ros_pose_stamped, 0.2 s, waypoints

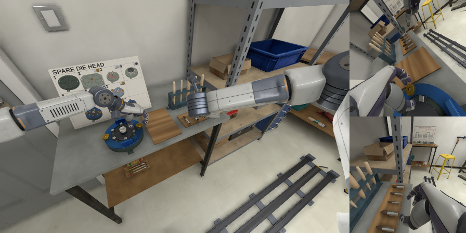R 609 -135 968, 55 17 -82, 30 -95 0, 28, tips 15 17 124, 15 77 125, 6 44 74, -10 40 66, -21 39 59. L 587 177 900, 0 0 -100, -54 84 0, 45, tips 11 -15 124, 24 -75 125, 7 -75 125, -10 -41 66, -22 -39 59. Base. Head 0 43. Camera 133 1 1378, 73 0 -68, 0 -100 0
right_pose: {position: {x: 0.6093, y: -0.1348, z: 0.9680}, orientation: {x: -0.943, y: -0.146, z: -0.296, w: 0.046}}
right_gripper: {position: 0.0282}
right_thumb: {thumb_x: 0.0152, thumb_y: 0.0169, thumb_z: 0.1243}
right_index: {index_x: 0.0150, index_y: 0.0765, index_z: 0.1249}
right_middle: {middle_x: 0.0061, middle_y: 0.0436, middle_z: 0.0739}
right_ring: {ring_x: -0.0098, ring_y: 0.0404, ring_z: 0.0657}
right_little: {little_x: -0.0211, little_y: 0.0388, little_z: 0.0592}
left_pose: {position: {x: 0.5869, y: 0.1770, z: 0.9004}, orientation: {x: 0.284, y: -0.959, z: -0.002, w: 0.002}}
left_gripper: {position: 0.0449}
left_thumb: {thumb_x: 0.0113, thumb_y: -0.0150, thumb_z: 0.1244}
left_index: {index_x: 0.0237, index_y: -0.0750, index_z: 0.1253}
left_middle: {middle_x: 0.0065, middle_y: -0.0748, middle_z: 0.1254}
left_ring: {ring_x: -0.0097, ring_y: -0.0406, ring_z: 0.0656}
left_little: {little_x: -0.0215, little_y: -0.0392, little_z: 0.0592}
base: {forward: 0.0000, left: 0.0000, turn_left: 0.000}
head: {pan: -0.001, tilt: 0.752}

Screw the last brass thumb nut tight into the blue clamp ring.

right_pose: {position: {x: 0.6091, y: -0.1354, z: 0.9685}, orientation: {x: -0.943, y: -0.146, z: -0.297, w: 0.047}}
right_gripper: {position: 0.0280}
right_thumb: {thumb_x: 0.0153, thumb_y: 0.0167, thumb_z: 0.1243}
right_index: {index_x: 0.0149, index_y: 0.0766, index_z: 0.1249}
right_middle: {middle_x: 0.0061, middle_y: 0.0437, middle_z: 0.0741}
right_ring: {ring_x: -0.0099, ring_y: 0.0405, ring_z: 0.0656}
right_little: {little_x: -0.0208, little_y: 0.0388, little_z: 0.0592}
left_pose: {position: {x: 0.5870, y: 0.1760, z: 0.9004}, orientation: {x: 0.370, y: -0.929, z: 0.000, w: -0.002}}
left_gripper: {position: 0.0369}
left_thumb: {thumb_x: 0.0153, thumb_y: -0.0200, thumb_z: 0.1244}
left_index: {index_x: 0.0237, index_y: -0.0720, index_z: 0.1253}
left_middle: {middle_x: 0.0066, middle_y: -0.0734, middle_z: 0.1253}
left_ring: {ring_x: -0.0097, ring_y: -0.0409, ring_z: 0.0650}
left_little: {little_x: -0.0210, little_y: -0.0390, little_z: 0.0583}
head: {pan: -0.003, tilt: 0.751}
